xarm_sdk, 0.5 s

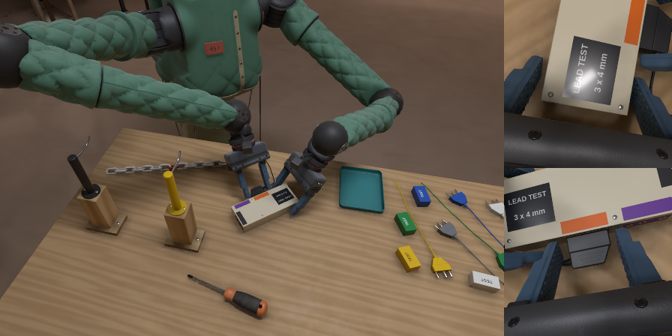R 665 -152 34, 61 0 -79, 0 -100 0, 54. L 719 -92 18, 0 -57 -82, -100 0 0, 86. Camera 1191 -438 783, -60 31 -74, 47 88 -1
right.set_servo_cartesian([664.7, -151.7, 33.6, 179.8, -37.9, 0.1])
right.set_gripper_position(415)
left.set_servo_cartesian([718.5, -92.1, 17.9, -179.9, -34.4, -90.0])
left.set_gripper_position(663)

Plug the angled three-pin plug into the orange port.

right.set_servo_cartesian([650.3, -151.6, 67.2, 179.6, -37.8, 0.2])
left.set_servo_cartesian([718.7, -81.3, 53.2, -179.9, -34.4, -89.9])
